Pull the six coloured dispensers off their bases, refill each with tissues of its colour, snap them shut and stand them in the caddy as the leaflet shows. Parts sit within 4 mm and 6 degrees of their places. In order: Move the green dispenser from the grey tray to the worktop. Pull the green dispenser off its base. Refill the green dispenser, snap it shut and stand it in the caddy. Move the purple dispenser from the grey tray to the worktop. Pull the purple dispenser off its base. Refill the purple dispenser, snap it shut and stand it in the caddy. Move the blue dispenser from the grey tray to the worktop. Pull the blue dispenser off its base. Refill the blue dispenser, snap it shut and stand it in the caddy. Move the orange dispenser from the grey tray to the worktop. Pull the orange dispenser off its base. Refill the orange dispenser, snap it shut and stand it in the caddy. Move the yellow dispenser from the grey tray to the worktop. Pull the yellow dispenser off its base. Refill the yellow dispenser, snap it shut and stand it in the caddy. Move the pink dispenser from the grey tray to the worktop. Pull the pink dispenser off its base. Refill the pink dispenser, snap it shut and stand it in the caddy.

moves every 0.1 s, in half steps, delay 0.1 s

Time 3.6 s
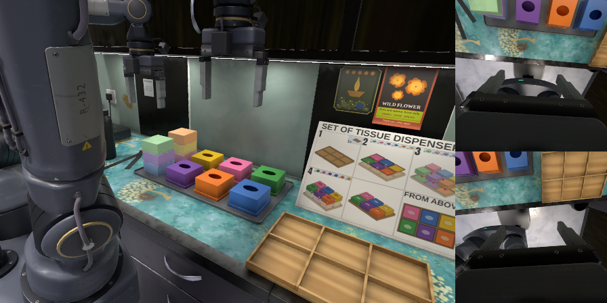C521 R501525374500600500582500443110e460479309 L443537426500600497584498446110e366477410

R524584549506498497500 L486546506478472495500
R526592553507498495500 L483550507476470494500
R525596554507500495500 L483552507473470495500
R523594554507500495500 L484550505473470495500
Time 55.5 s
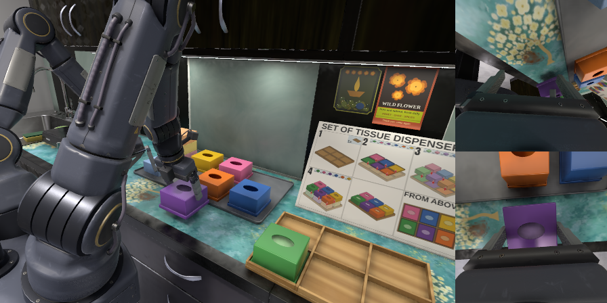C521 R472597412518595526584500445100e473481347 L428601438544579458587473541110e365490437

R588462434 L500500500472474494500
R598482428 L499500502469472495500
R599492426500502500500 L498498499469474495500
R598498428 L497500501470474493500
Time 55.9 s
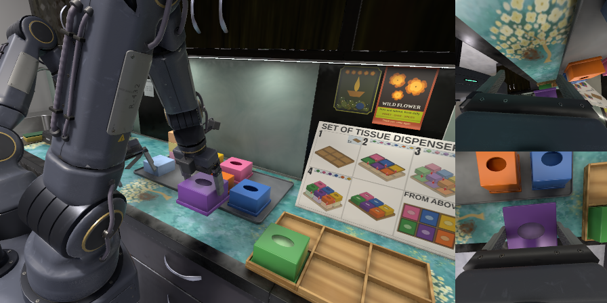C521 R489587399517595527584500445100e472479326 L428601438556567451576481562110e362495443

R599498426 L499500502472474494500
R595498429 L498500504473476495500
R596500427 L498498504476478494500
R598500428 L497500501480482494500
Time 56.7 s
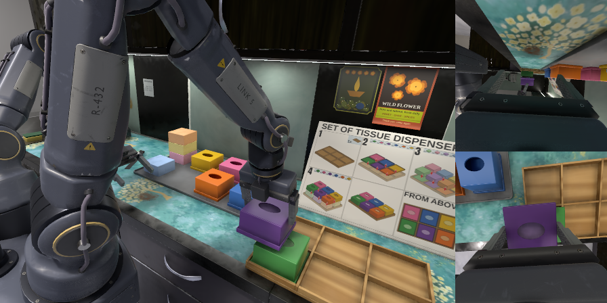C521 R529588370517595526583500444100e473480318 L427601439574547452555500584110e357502450

R595498429
R594498430
R584500436
R566500449 L498500499
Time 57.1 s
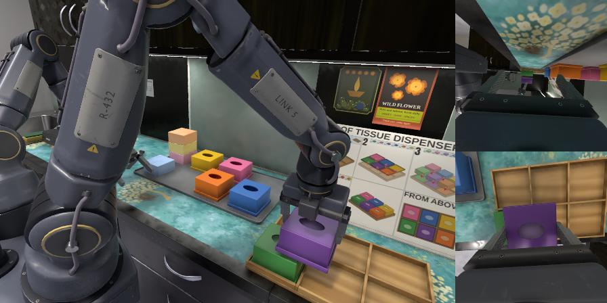C521 R549588356517595526583500444100e480484320 L428601439574547452555500584110e357502450

R548498462
R524498481 L498500499
hold
hold
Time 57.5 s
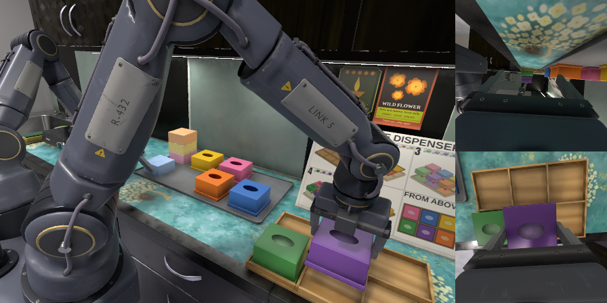C521 R560588348517595526583500444100e486487321 L428601439574547452555500584110e357502450

hold
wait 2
R496496500
hold
hold
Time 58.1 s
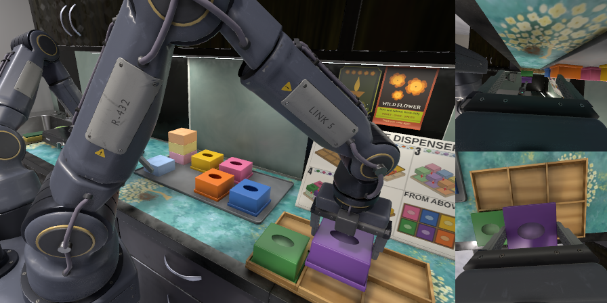C521 R559588348517595526583500444100e486487321 L428601439574547452555500584110e357502450

hold
R498518499
R496538498501500498500
R496556498
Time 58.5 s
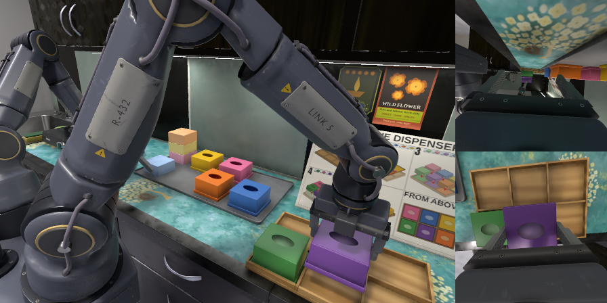C521 R559590348517595526583500444100e487487321 L428601439574547452555500584110e357502450

R498556499
R497544501
R498528499
R496516498
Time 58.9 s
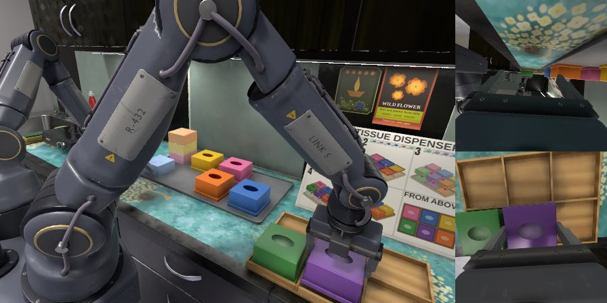C521 R559601349518595526583500444100e492491322 L428601439574547452555500584110e357502450

R498514499
R498514499
R498516499
hold
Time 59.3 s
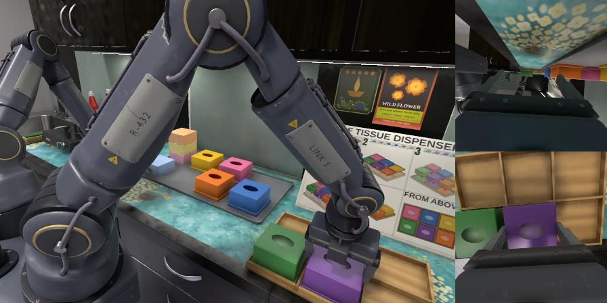C521 R559604349518595526583500444100e495492322 L428601439574547452555500584110e357502450

hold
R498500499
hold
R498500499500500500510
R498500499500500500505
hold
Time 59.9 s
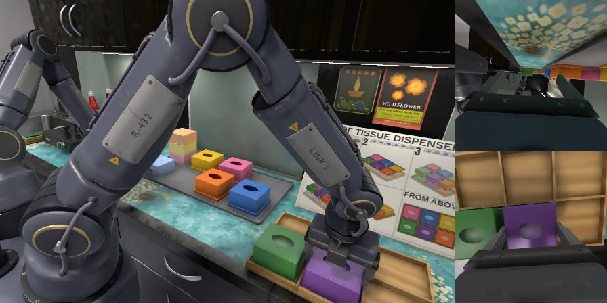C521 R559605349518595526583500444100e495493322 L428601439574547452555500584110e357502450

hold
hold
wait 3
R498472499
R496446503
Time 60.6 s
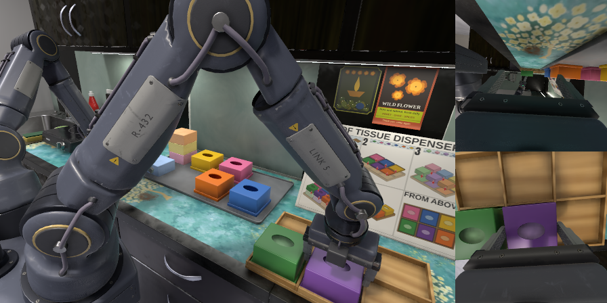C521 R559605349518595526583500444105e495493322 L428601439574547452555500584110e357502450

R490426519
R477428542500502500505
R465452570
R453478591
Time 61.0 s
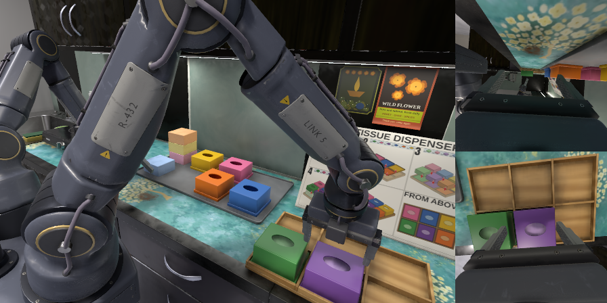C521 R557593352518595526583500444105e488487322 L428601439574547452555500584110e357502450

R449496602
R449498602
R448500604499500502500
R450500600
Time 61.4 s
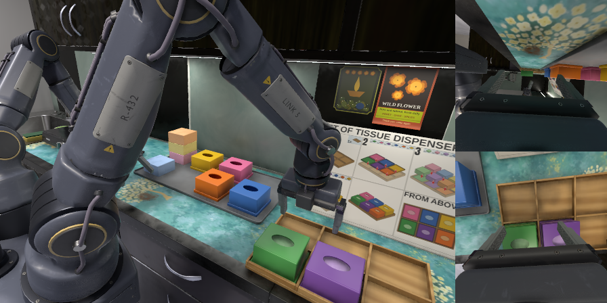C521 R548590372518595526582499443110e484485327 L428601439574547452555500584110e357502450

R448498604
R449498602
R449498602
R449500602
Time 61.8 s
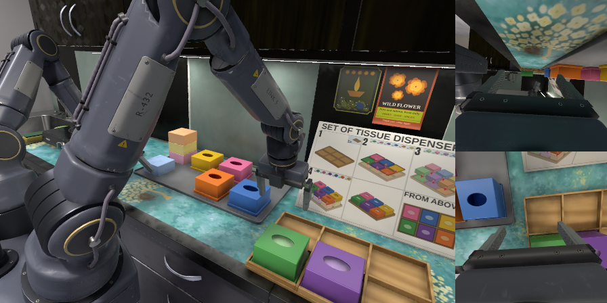C521 R538590393518595525582500443110e484485336 L428601439574547452555500584110e357502450

R449500602
R450500600499500502500
R452500597
R457504584
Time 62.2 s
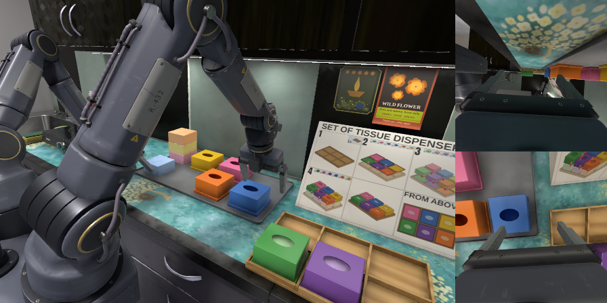C521 R528591414517595525582500443110e483486349 L428601439574547452555500584110e357502450

R474518552
R488530523
R499524502
R499510497
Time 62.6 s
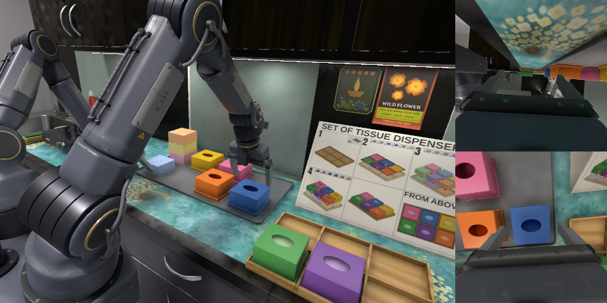C521 R522594427517596524582500443110e482489358 L427601439574547452555500584110e357502450

hold
hold
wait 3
R502498496
hold
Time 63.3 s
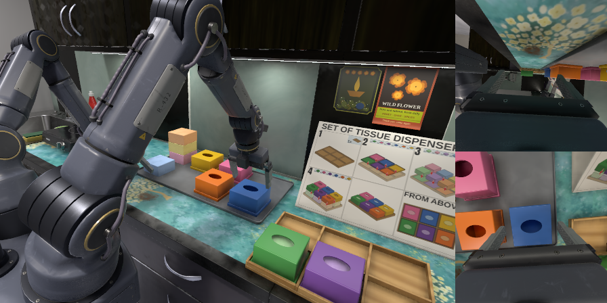C521 R522596427517595525582500443110e482490359 L427601439574547452555500584110e357502450

hold
hold
R498522499
R498544499
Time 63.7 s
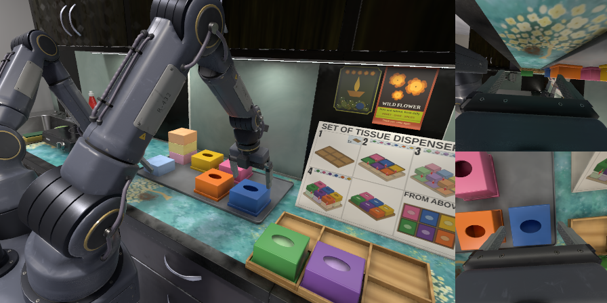C521 R522596426517595525582500443110e483490359 L428601439574547452555500584110e357502450

R499550497
R501540498
R499524497
hold
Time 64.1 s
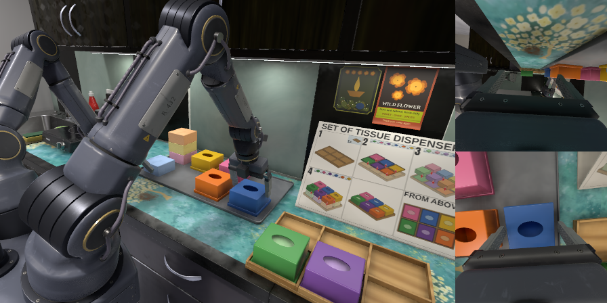C521 R522604426517595525582500443110e485493363 L428601439574547452555500584110e357502450

hold
R499498497500500500476
hold
hold
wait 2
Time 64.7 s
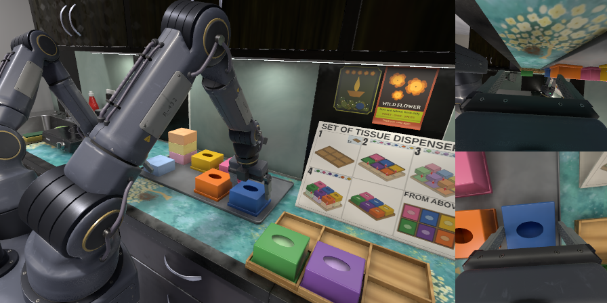C521 R522606426517595525582500443110e485494364 L428601439574547452555500584110e357502450

hold
hold
hold
R500474500
R498444499
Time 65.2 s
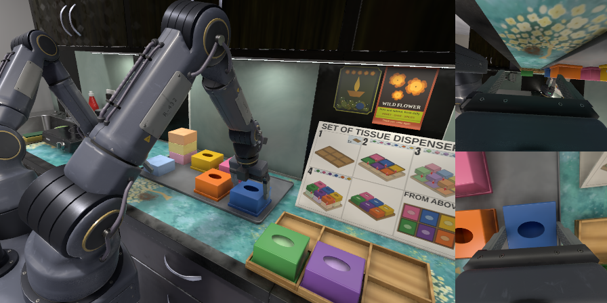C521 R522606426517595525582500443100e485494364 L427601439574547452555500584110e357502450

R489412494
R475402484
R450418466
R425450453500498500500
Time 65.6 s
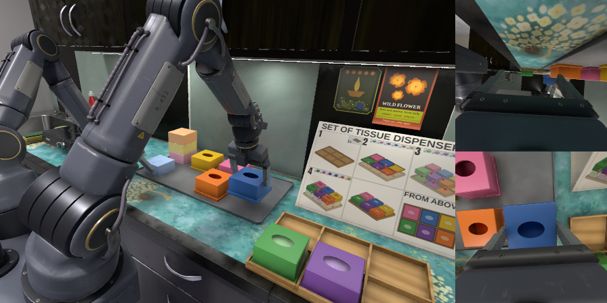C521 R520591425517595525582500443100e480487356 L428601439574547452555500584110e357502450

R405478449
R395498455
R391512466
R388518476 L504500497
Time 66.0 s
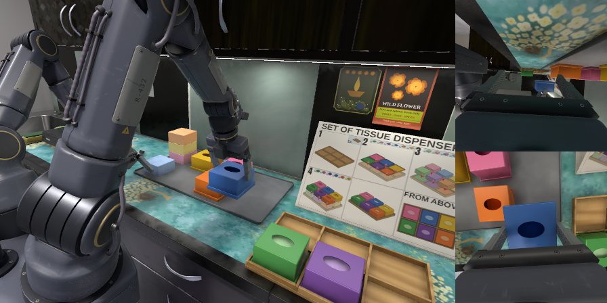C521 R503585416517595525583500444100e471480343 L427601439574547452555500584110e357502450

R389522486e472492501 L522506485
R390530489 L545512467
R405548492 L570518451e549520515
R422562492 L586522442e559526518
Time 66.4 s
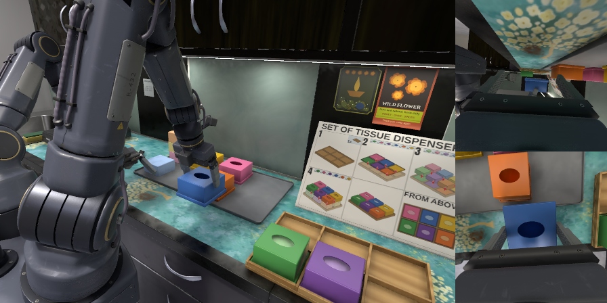C521 R481589413517595525583500444100e465478343 L432603436574547452555500584110e359504452

R454566493 L587524440
R480556496 L581520443500500500500
R493546496 L564516453
R498534499 L547512468
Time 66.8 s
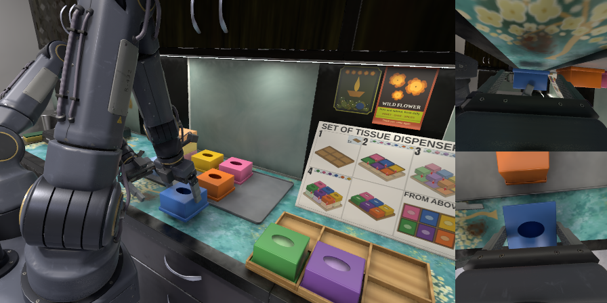C521 R470602412517595525583500444100e457479356 L449607425574547451555500583110e371510455

R498518499 L522506485
L508500493
hold
hold
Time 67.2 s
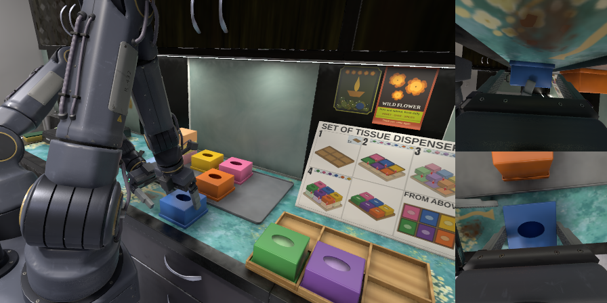C521 R470607412517595525583500444100e455481361 L455609421574547451555500583110e375513457

L520504488
L542508477500502500500
L547508471
L538506473
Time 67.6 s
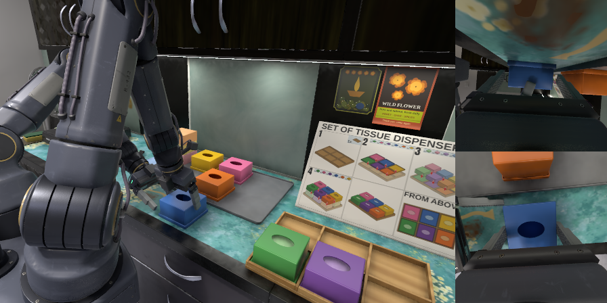C521 R470607412517595525583500444100e455481361 L459610418574547451556500583110e378515457

L521502482
L508500493
hold
L498500499500500500493
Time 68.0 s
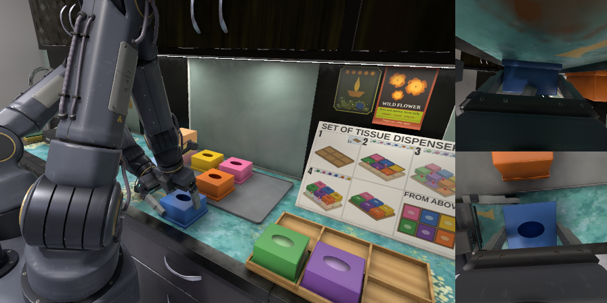C521 R470607412517595525583500444100e455481361 L465611415573547451556500583110e382517457

hold
hold
hold
hold
hold
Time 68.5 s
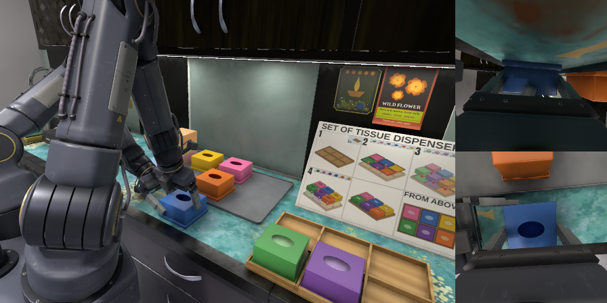C521 R470607412517595525583500444100e455481361 L465611415573547451556500583103e382517457

hold
L499504497
L499508497
L501510498
L500508500
R499494497 L498506499
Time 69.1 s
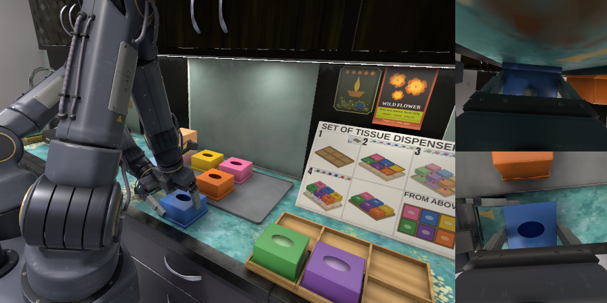C521 R470607412517595525583500444100e455481361 L465612415573547451556500583103e383519458

R499484497
R501470498
R500466500
R500476500
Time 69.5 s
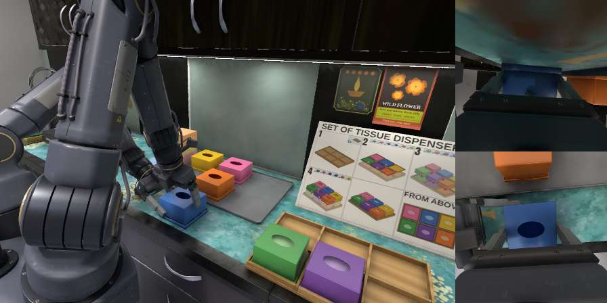C521 R470604412517595525583500444100e456480358 L465612415574546450556500583103e383519458

R498490499
hold
hold
R516476488 L486484509
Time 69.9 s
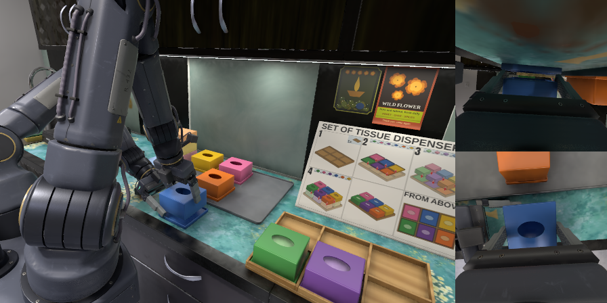C521 R470601412517595525583500444100e458479355 L465612415574546450556500583103e383519458

R535456473 L471464521504502502507
R563460455 L458456536514512503500
R584480441 L450466550528524506500
R597490434 L450476564539534507500
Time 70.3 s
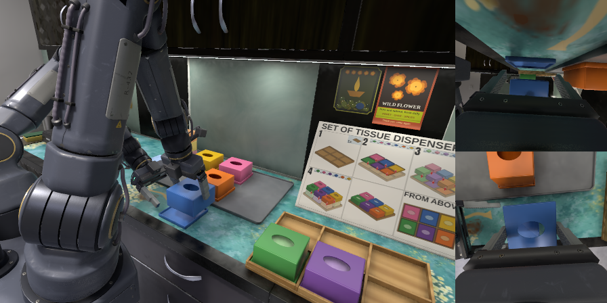C521 R479595406517595525583500444100e463478344 L458606421570551450560495580105e378511455

R595492433 L451482566545540509500
R593492437 L448484574547542510500
R587492440 L446484582547544510500
R566492454 L448484588547544510500
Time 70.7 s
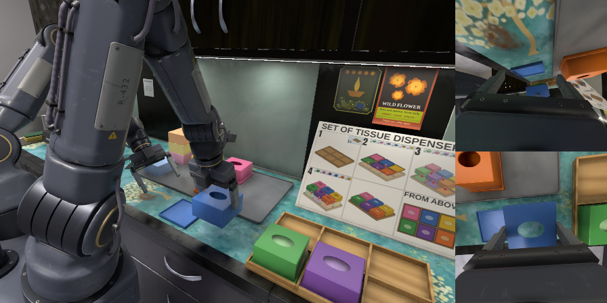C521 R498593393516595525583501444100e470479330 L448603435554569452579478557110e377499444

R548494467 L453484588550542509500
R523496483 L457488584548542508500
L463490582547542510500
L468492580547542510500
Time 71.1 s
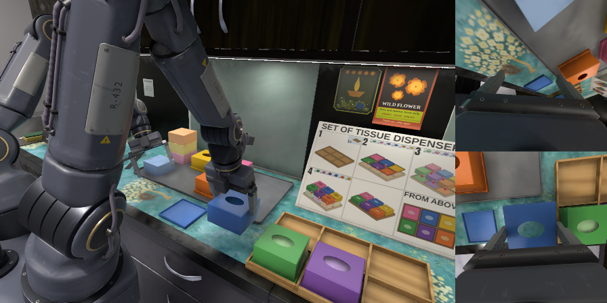C521 R507593387517595525583500444100e471479326 L439600453536586465593470521110e376493438

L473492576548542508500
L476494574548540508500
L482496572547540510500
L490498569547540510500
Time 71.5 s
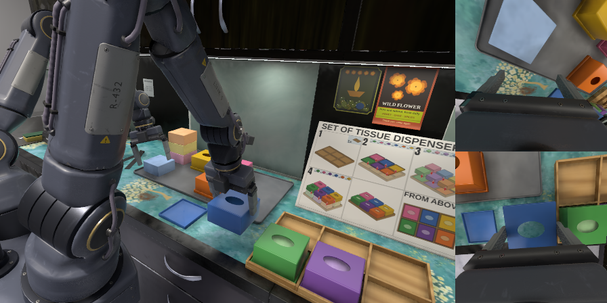C521 R507593387517595525583500444100e471479326 L434599468524596487595474484110e378491435

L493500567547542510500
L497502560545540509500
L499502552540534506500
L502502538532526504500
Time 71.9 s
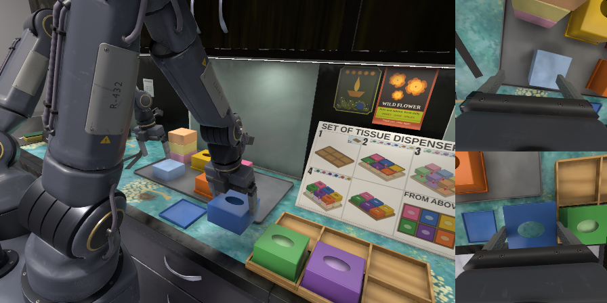C521 R507593387517595525583500444100e471479326 L433599482517598513587491452110e381490432

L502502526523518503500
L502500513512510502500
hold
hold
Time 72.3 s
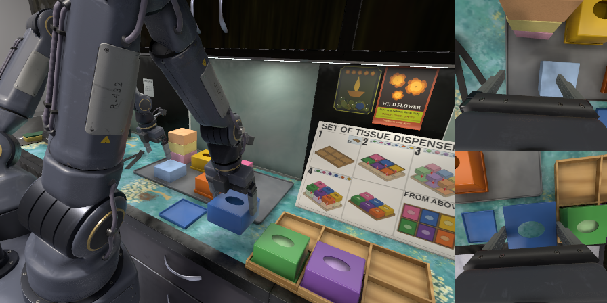C521 R507593387517595525583500444100e471479326 L433599487517595524581500441110e383490431

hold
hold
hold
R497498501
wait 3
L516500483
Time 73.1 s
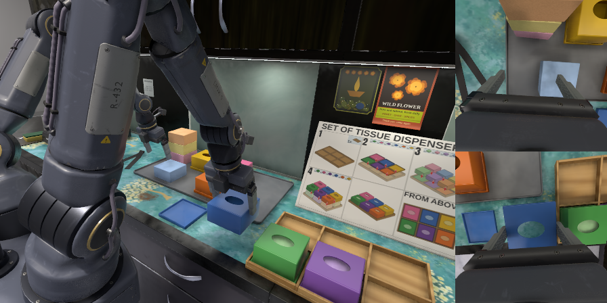C521 R506593387517595525583500444100e471479326 L433599487517595524581500441110e383490431

L533500468
L552498455500498500500
L555498453
L548498458500498500500
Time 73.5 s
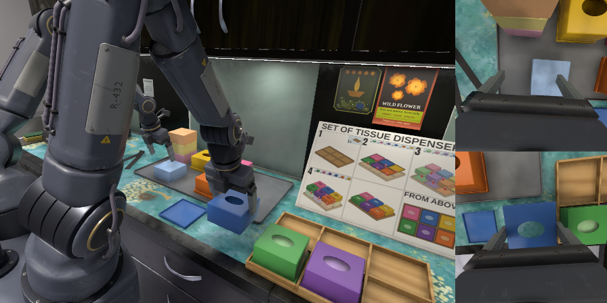C521 R506593387517595525583500444100e471479326 L439599482517596524581500442110e388490428

L532498470
L517498484
hold
hold
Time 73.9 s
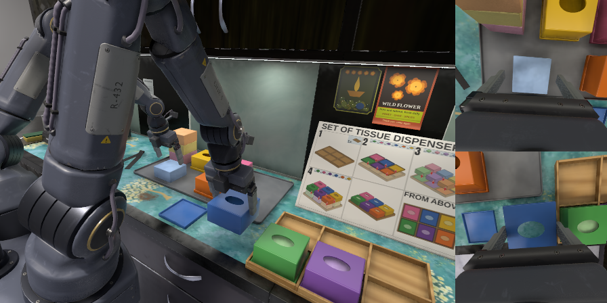C521 R507593387517595525583500444100e471479326 L447599475517596524582500442110e393490424

L498498499
L499502497
L502522496
L503546495
L502554496
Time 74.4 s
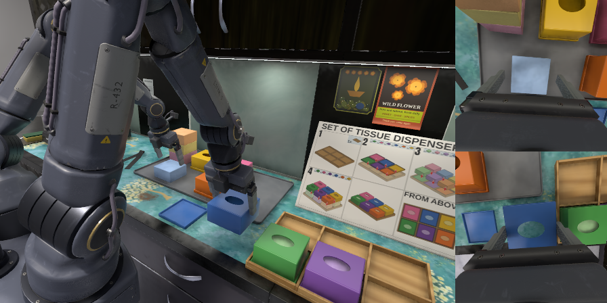C521 R506593387517595525583500444100e471479326 L448601475517596524582500442110e394491424

L499548497
L496526498
L496510498
L498498499
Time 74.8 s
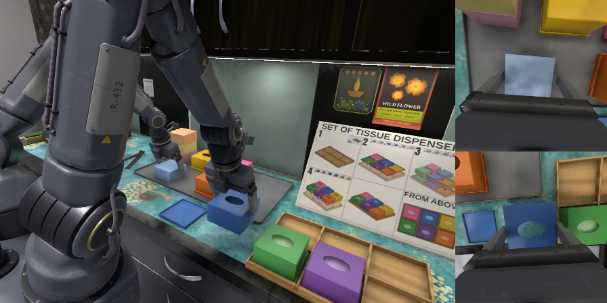C521 R507593387517595525583500444100e471479326 L448610475517596524582500443110e399495427

L498498499500500500475
hold
hold
hold
hold
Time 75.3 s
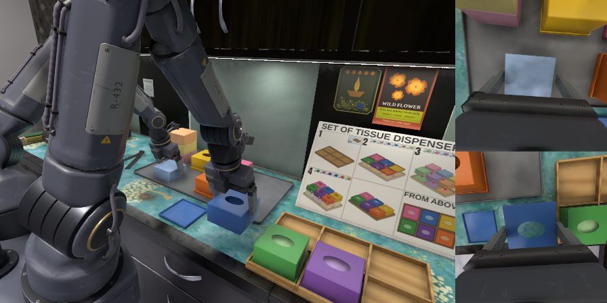C521 R507593387517595525583500444100e471479326 L448610474517596524582500443099e399495427

hold
hold
hold
hold
L499476490
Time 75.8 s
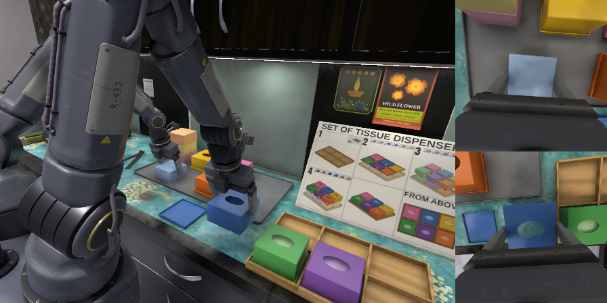C521 R507593387517595525583500444100e471479326 L448610474517596524582500443086e399495427

L498454474
L500454436500498500500
L500474402
L513492384
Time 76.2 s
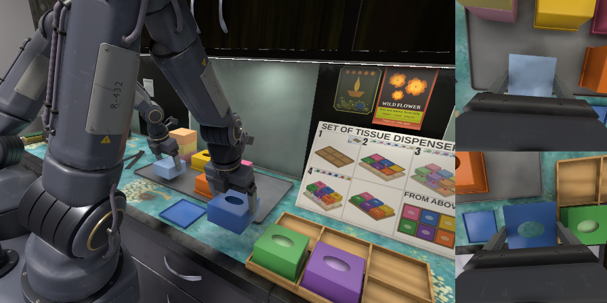C521 R506593387517595525583500444100e471479326 L448604466517596524582500443086e397491421

L526500384
L537504386499498502500
L541504390
L548504390
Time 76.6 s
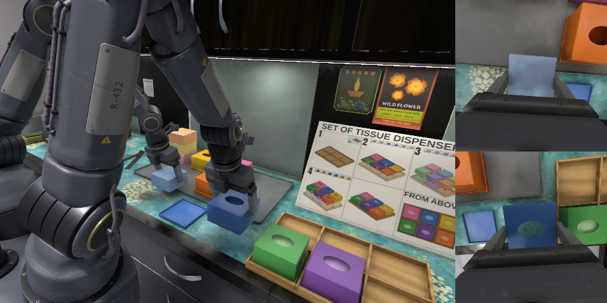C521 R507593387517595525583500444100e471479326 L454604442516596524583500444086e401487405

L551504393
L551504398
L548504408
L537502427
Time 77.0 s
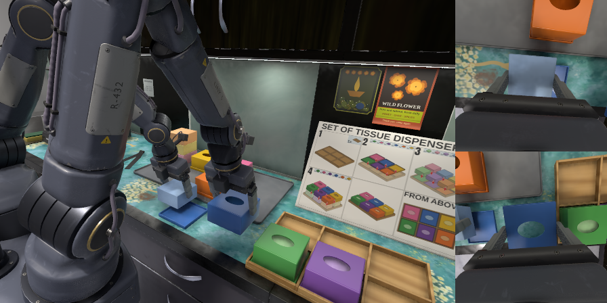C521 R507593387517595525583500444100e471479326 L465605421516596524583501444086e407489389

L526500448498500499500
L512500473
hold
hold
